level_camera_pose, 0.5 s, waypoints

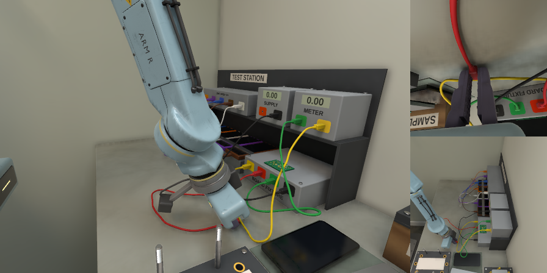R 50 258 343, 39 91 14, -33 -1 95, 9. Base. Camera 275, 1 28 96, 100 -2 0
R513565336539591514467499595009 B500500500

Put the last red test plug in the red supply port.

R510555336539591514467499594000
